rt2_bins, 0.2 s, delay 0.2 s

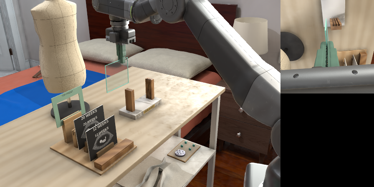R 662 -409 1018, 0 3 -100, -95 30 0, 1. Camera 202 594 1374, 33 -85 -42, -94 -34 -4

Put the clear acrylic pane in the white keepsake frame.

0 109 101 132 128 128 128 255
